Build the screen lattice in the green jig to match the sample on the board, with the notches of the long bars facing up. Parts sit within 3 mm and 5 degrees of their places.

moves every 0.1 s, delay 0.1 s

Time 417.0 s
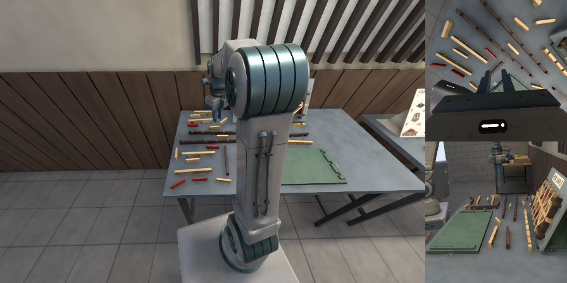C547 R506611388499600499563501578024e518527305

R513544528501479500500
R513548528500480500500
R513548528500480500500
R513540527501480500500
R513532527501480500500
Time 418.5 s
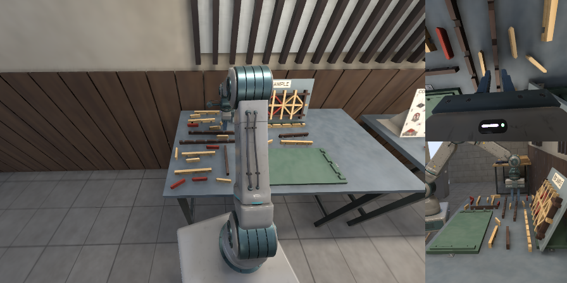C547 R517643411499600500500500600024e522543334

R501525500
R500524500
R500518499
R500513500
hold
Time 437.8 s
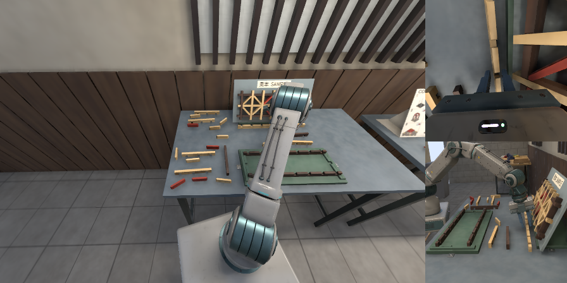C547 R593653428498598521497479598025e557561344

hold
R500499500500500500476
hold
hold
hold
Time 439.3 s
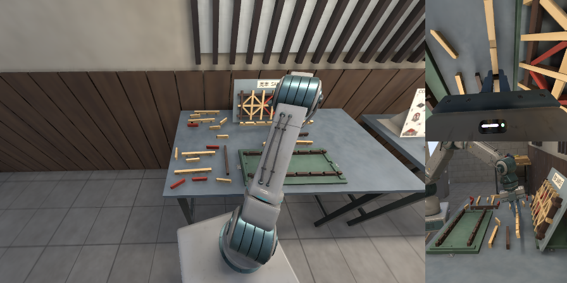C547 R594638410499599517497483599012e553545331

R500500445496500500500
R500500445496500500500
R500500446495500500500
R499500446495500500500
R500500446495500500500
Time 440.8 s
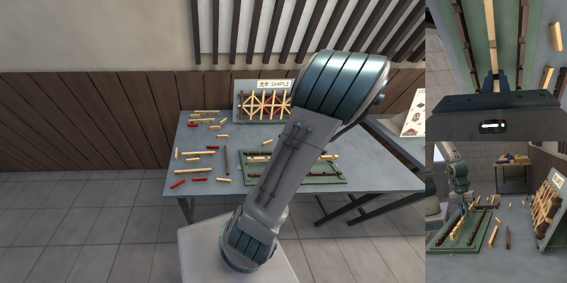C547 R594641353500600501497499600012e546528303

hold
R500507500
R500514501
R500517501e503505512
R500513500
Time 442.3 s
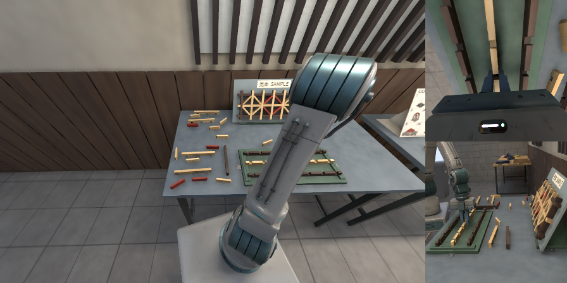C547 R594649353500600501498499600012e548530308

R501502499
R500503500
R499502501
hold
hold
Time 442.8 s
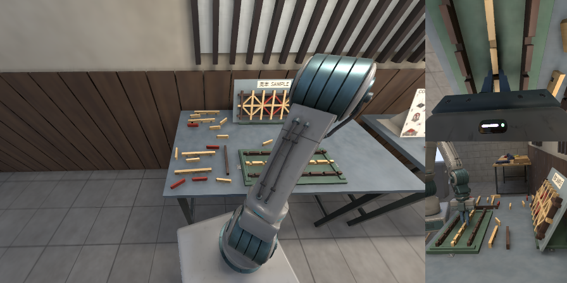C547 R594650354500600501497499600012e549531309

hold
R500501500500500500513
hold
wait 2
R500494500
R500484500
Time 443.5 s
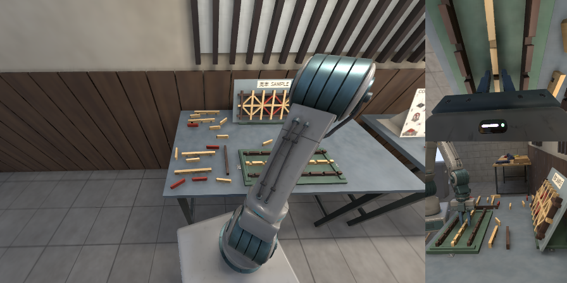C547 R594649353500600501497499600025e549531309

R497475500500503500500
R492472499500508500500
R483478500500514500500
R474489500500518500500
R467497500499519500500
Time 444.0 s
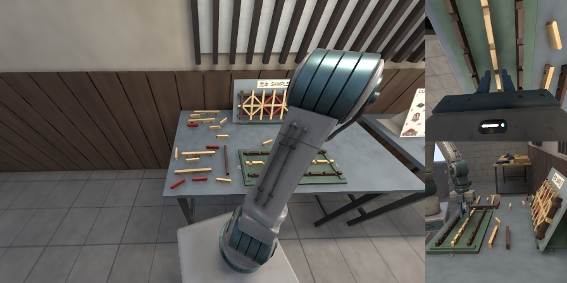C547 R589639353500600501511499599025e542526302

R464500500499520500500
R463500500500520500500
R462500500500520500500
R462500500500520500500
R462500500500521501500
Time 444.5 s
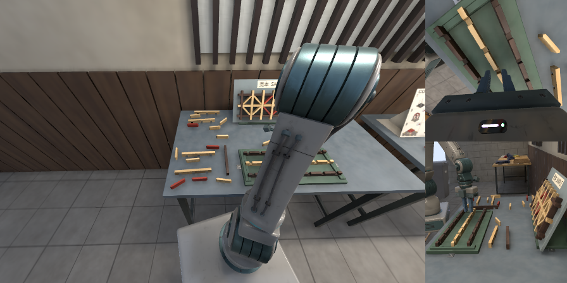C547 R571639353500600500544500590025e534524296

R463500500500521501500
R463500500500520500500
R462500501500520500500
R462500500500520500500
R462500500500521501500
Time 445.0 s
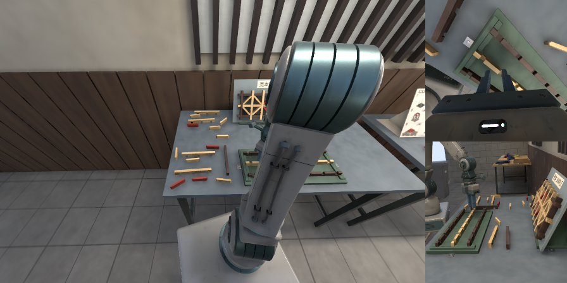C547 R552639353500600500572500569025e530522291

R462500500500520501500
R462500501500520500500
R463500500500520500500
R463500500500521500500
R463500500500521501500
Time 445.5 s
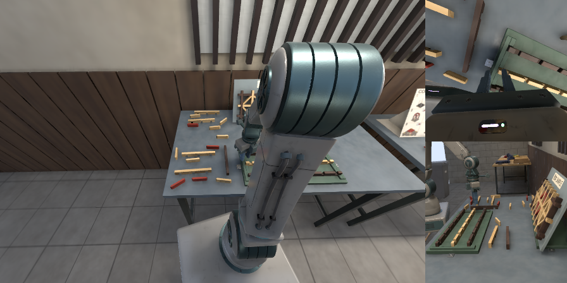C547 R534639353500600500592500540025e526522288

R465500500500520501500
R469500500500520500500
R477501500500518500500
R484504500500515500500
R492506500500510501500
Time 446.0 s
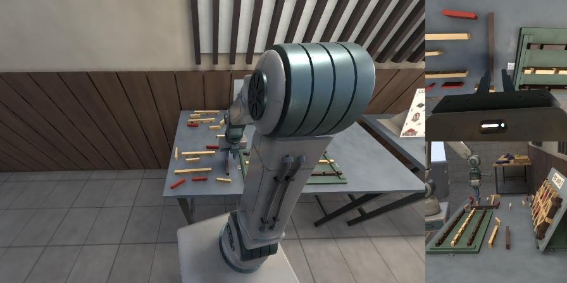C547 R518640353500600500600500506025e524522289

R497504500
hold
hold
hold
R500510500
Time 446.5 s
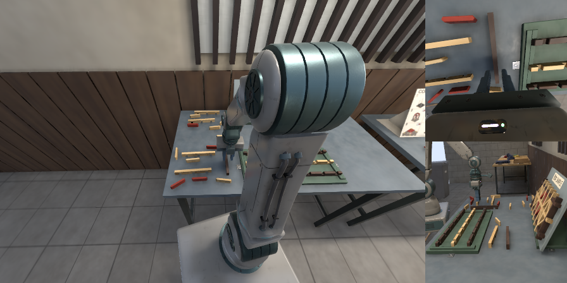C547 R517641353499600500600501502025e524522290

R500520500
R500526501
R500524501
R500519500501500500500
R500513500
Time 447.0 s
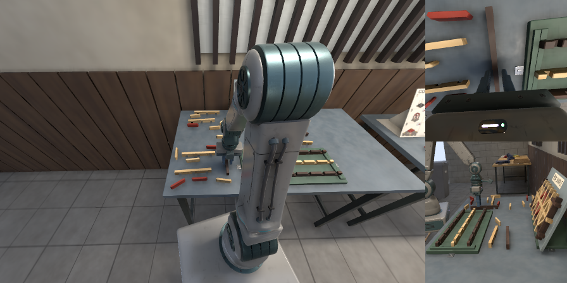C547 R517651353499600500600501502025e522524299

R500506499
hold
hold
R500500500500500500476
hold
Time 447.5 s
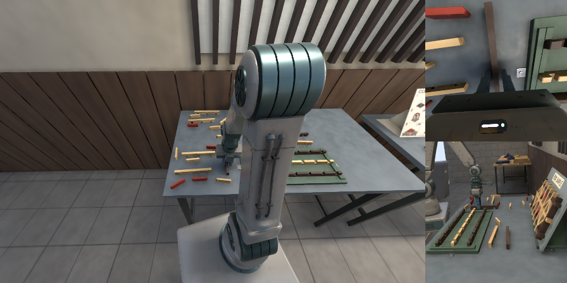C547 R517653353499600500600501502012e522525300

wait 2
R500498500
R500489501
R501478501
R504470499
R510469496
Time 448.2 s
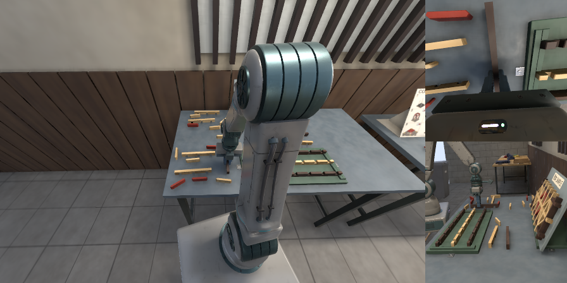C547 R518646353499600501600501502011e523523293

R528476491
R546486485
R557495481500499500500
R556499481
R542502486
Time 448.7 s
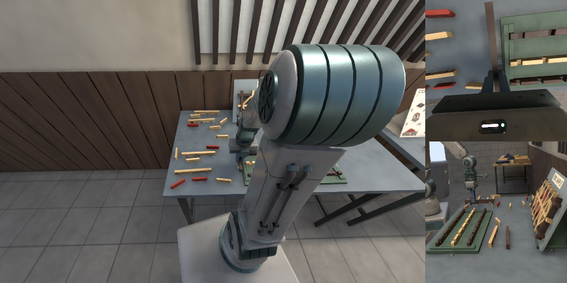C547 R536639347499600501600501503011e528521282

R527504491
R513504496
hold
R502501500
hold
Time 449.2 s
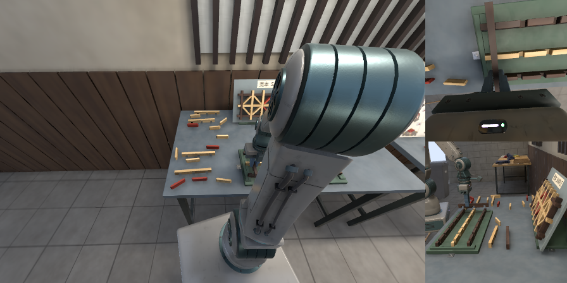C547 R546640344499600501600501503011e529521283

R500500500
hold
hold
R500505500
R500510500
R500514499
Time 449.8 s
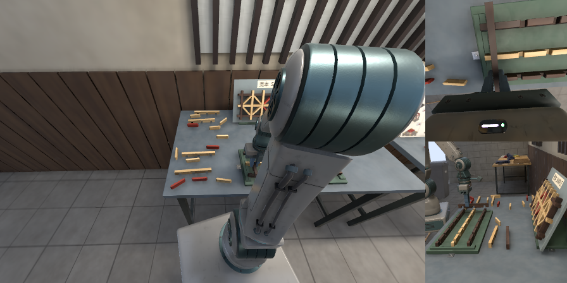C547 R546641344499600501600501503011e529521284

R500513500
R500511499
R500510500
R500505500
hold
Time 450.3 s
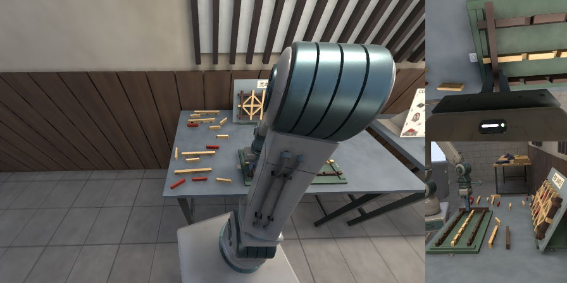C547 R546647344499600501600501503011e529522289

hold
hold
R500502500
R500505500
R500506500
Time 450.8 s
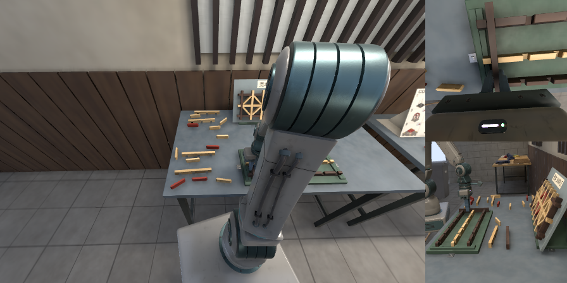C547 R546648344499600501600501503011e529522290

R500504500500500500513
hold
hold
hold
R500498500
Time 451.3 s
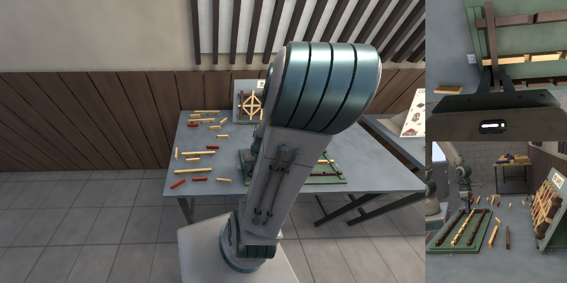C547 R546649344499600501600501503024e529522291

R500489501
R499480502500501500500
R494475508500506500500
R487477516500511500500
R478485529499516500500
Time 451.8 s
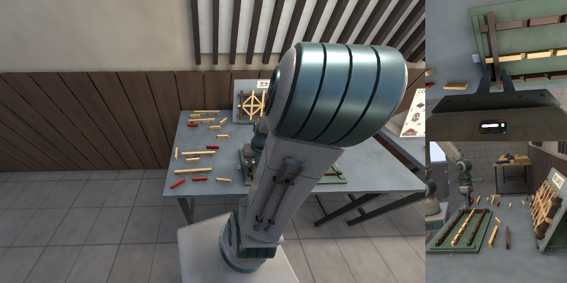C547 R544640347499600501600501495024e528521285

R471494538499518500500
R466500545500519500500
R465501547500519500500
R465500547500519500500
R465500547501519500500
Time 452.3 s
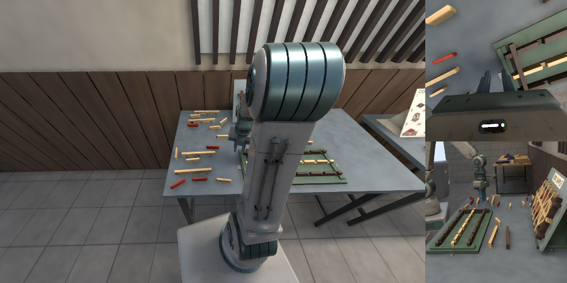C547 R526639370500600499592500461024e523525301

R464500547501519500500
R464500547501520501500
R464501547500520501500
R465500547500519500500
R465500547501519500500
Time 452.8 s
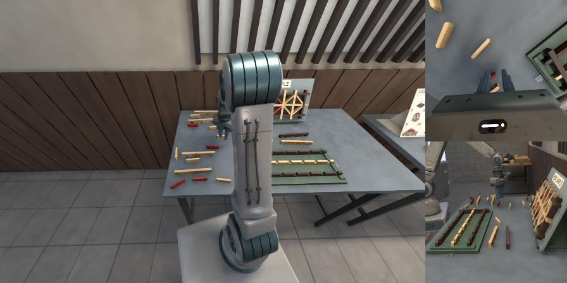C547 R508639394500600499574500432024e514533318

R465500547501519500500
R465500547501519500500
R464500547501519500500
R464500547501519500500
R465500546501519501500
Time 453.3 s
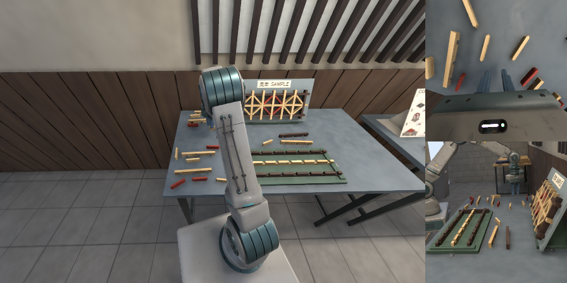C547 R492638415500600500550500414024e503547334

R466500547500519501500
R466501546500520501500
R469503541501520500500
R474505534501519500500
R482507523501515500500
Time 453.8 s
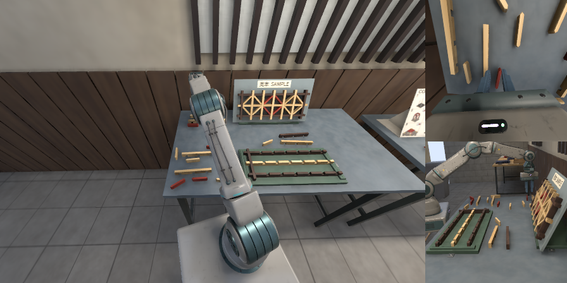C547 R476639435499600500519500402024e495571350

R489508515501511500500
R495505507
R498501503500502501500
hold
R501500500500500500500
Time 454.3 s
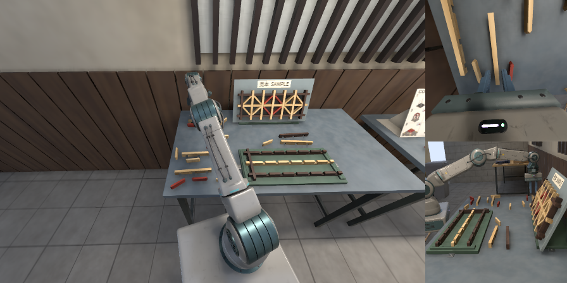C547 R473641439499600499509500400024e494579354

hold
hold
R500510500
R500520500
R499526500
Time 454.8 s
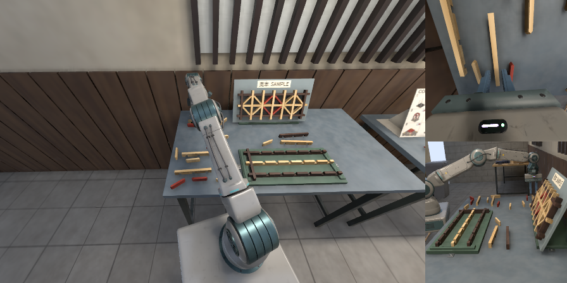C547 R473645439499600500509500400024e494579354

R499524500
R500519499
R500513500
R500506500
hold
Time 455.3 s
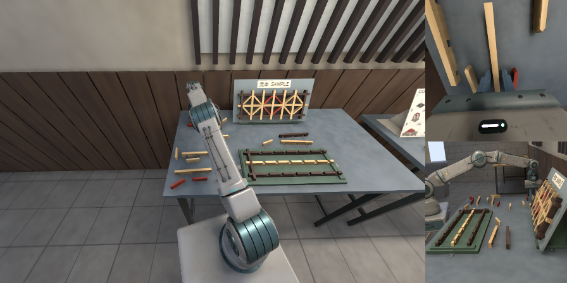C547 R473654439499600500509500400024e493581355

hold
R501499500500500500476
hold
hold
R500500500
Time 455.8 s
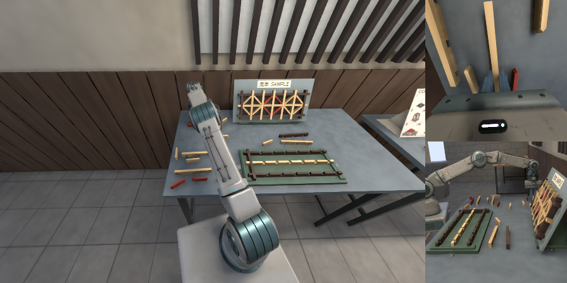C547 R473654439499600500509500400011e493581355

R500498500
R500489500
R501478500500499500500
R504470496500496500500
R510468491500493500500
R519473479500488500500
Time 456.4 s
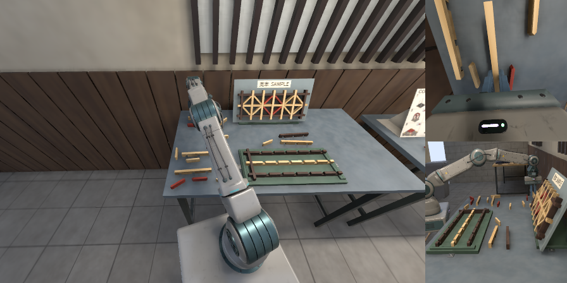C547 R475642437499600500516500401011e494575353

R529481469500484500500
R536490461500482500500
R540496458500482500500
R541499456499482499500
R541500455499482499500
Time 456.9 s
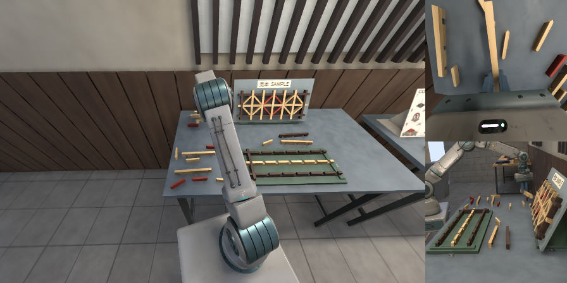C547 R492638420499600501542501409011e502550337

R541500456499482499500
R541500456499482500500
R541499456499482500500
R540499456500482500500
R540500457500482500500
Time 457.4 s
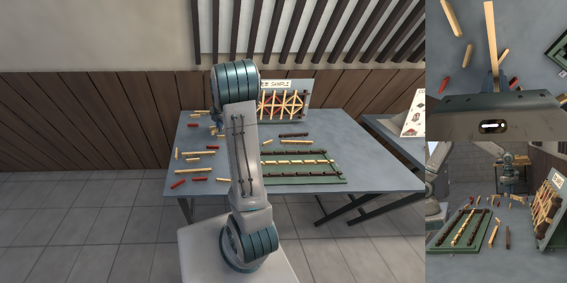C547 R514639396499600501570501429011e514535322

R540500457499482500500
R541500457499482500500
R541499456500482499500
R541500456500482499500
R540500456499483499500
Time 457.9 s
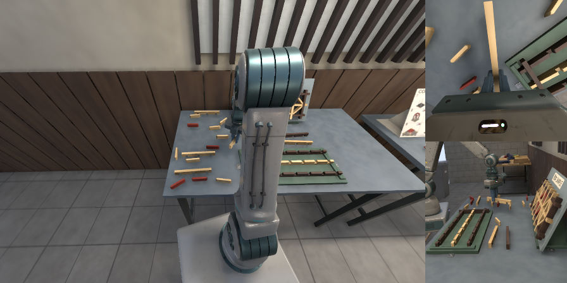C547 R534639374499600501589501454011e524527307

R541500457499482500500
R541499456499482500500
R540500456500482500500
R539500458500482500500
R535501462500482499500
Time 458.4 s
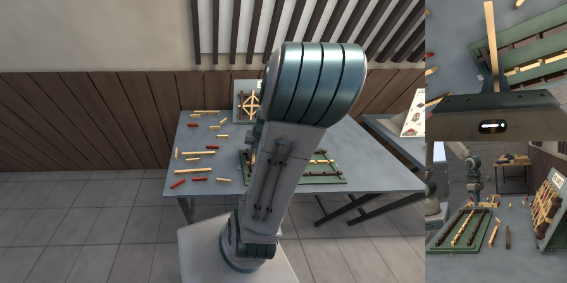C547 R552639355499600501598501481011e530523292

R530503469499483499500
R520505478499486499500
R512506487499490500500
R505505494500494500500
R502503498
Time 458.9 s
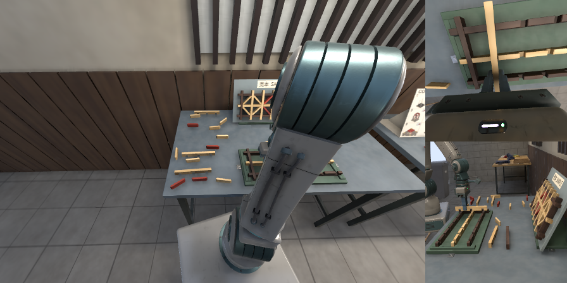C547 R562641345499600500600501502011e532522289

hold
R501500500
hold
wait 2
R500505500
R499510500
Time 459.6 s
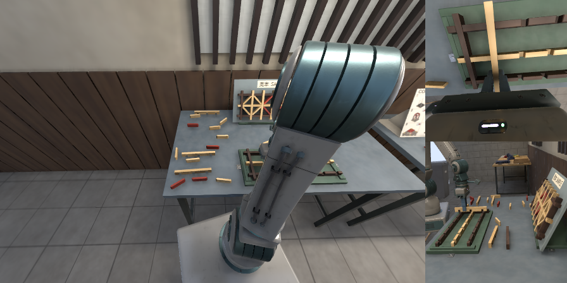C547 R562642345500600501600500502011e532522289

R499514500
R500513501
R500511500
R500509500
hold
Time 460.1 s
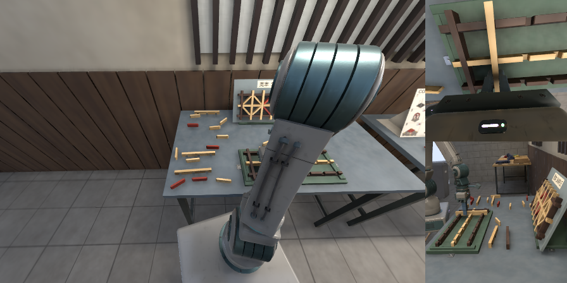C547 R562648345500600501600500502011e533523294

R500503500
hold
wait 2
R500502500
R500504500
R500505500
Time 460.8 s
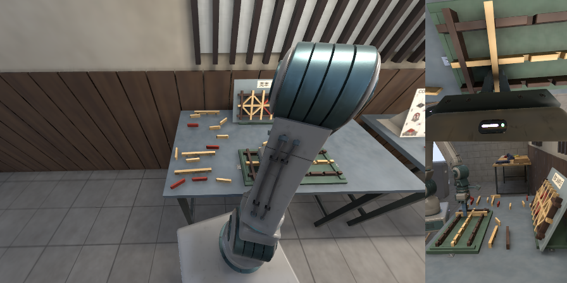C547 R562649345500600501600500502011e533524296

R500504500500500500513
hold
hold
hold
R500498500
R500490500
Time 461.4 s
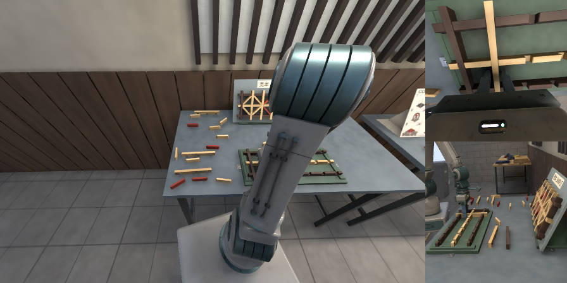C547 R562650344500600501600500502024e533524297

R499480500500501500500
R494472499500505500500
R488472499500509500500
R476481499500514500500
R465493500500518500500
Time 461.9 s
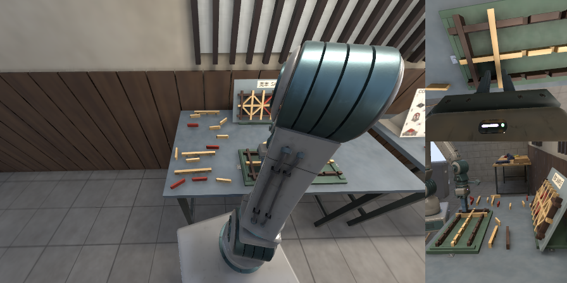C547 R557639344500600501600500491024e530521285

R457500499499519500500
R454500499500519500500
R453500499500520501500
R453500499500520501500
R454500500500520501500
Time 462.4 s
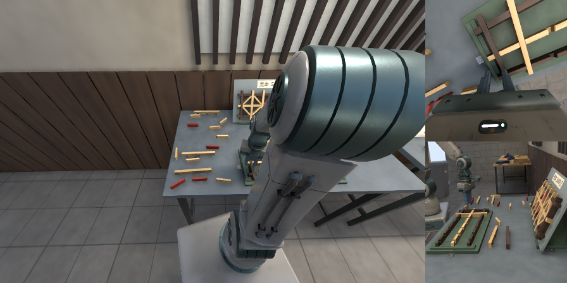C547 R535639344500600500591500458024e527521280

R454500500500519500500
R453500499500520500500
R453500499500520501500
R453500499500520501500
R454500499500520501500
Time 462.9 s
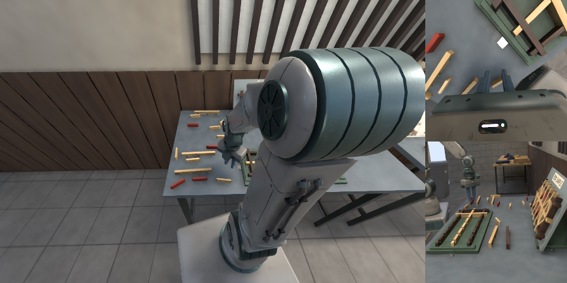C547 R514639343500600500574500433024e525521280

R453500500500520501500
R453500500500520501500
R453500499500519500500
R454500499500519500500
R454500499501520501500
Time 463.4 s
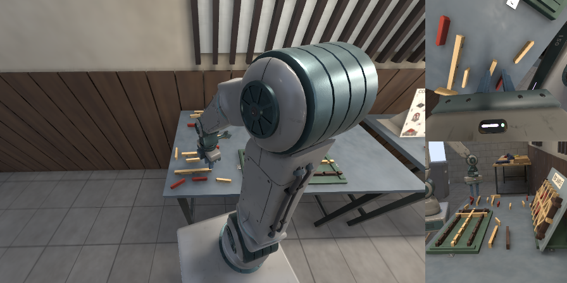C547 R488639343500600500545500411024e520522286

R455500499501520501500
R459502500500520501500
R466505500500519501500
R477508500500516500500
R486508499500511500500
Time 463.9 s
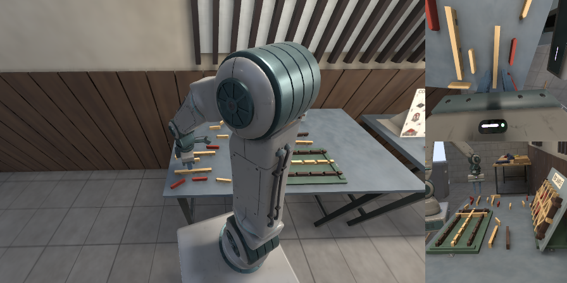C547 R470641342500600500514500401024e513524293

R493505500500506500500
hold
hold
R500500500500500501500
hold
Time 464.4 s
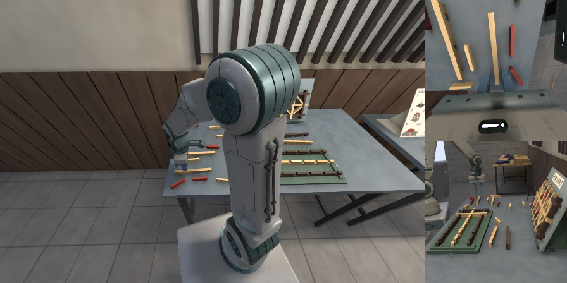C547 R468642342500600500509500400024e512524295

hold
R501510500
R501520500
R500526500
R500524500
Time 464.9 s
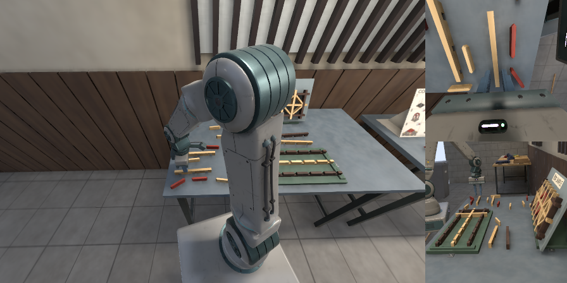C547 R468648342499600500508500400024e510526299

R500519499
R500513500
R500506500
hold
hold
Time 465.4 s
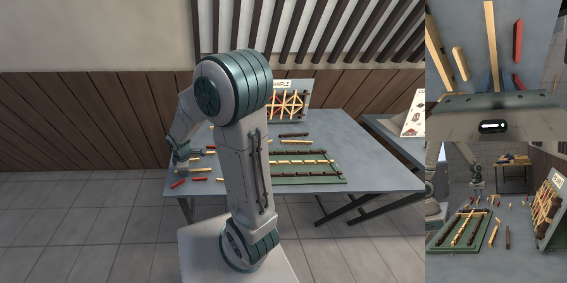C547 R468654342500600500508500400024e507527303

R501500500500500500476
hold
R500500500
hold
R500494500
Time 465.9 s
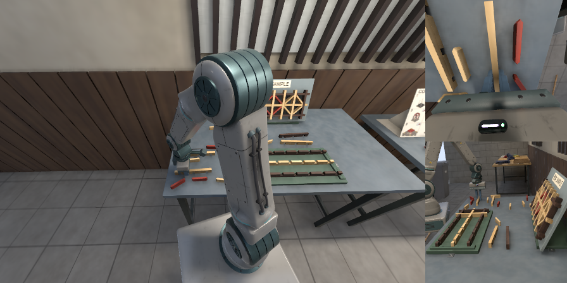C547 R468654342500600500508500400011e507527303

R500484500
R501473501
R502468501500499500500
R510470501500494499500
R521477500500488499500
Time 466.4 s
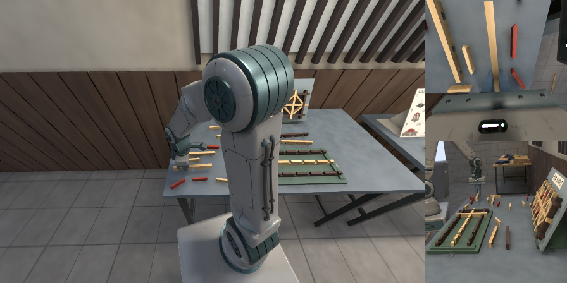C547 R471641343500600500514500401011e512524294

R536486501500483500500
R548494501500480500500
R555499501500479500500
R557500501500479499500
R558500501500479499500
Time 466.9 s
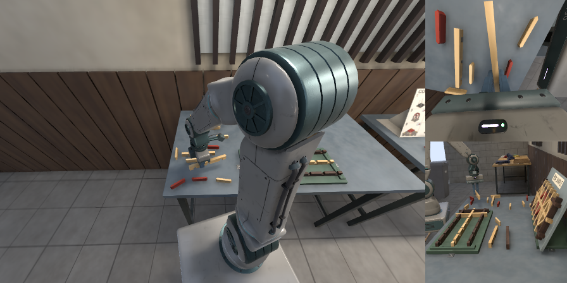C547 R495639343499600501546501411011e521521284

R558500501500479499500
R558500501500479499500
R558500501500479499500
R559500501499479499500
R559500501499480499500
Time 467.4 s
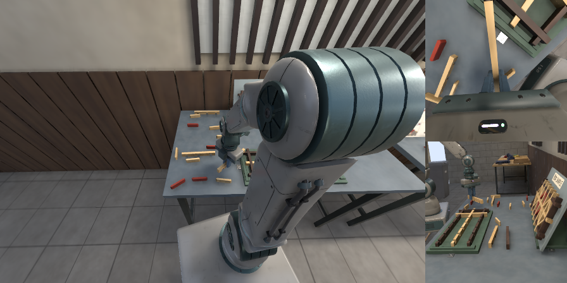C547 R524639344499600500575501433011e526521279

R558500501500480499500
R558500501500479499500
R558500501500479499500
R558500502500479499500
R558500501500479500500
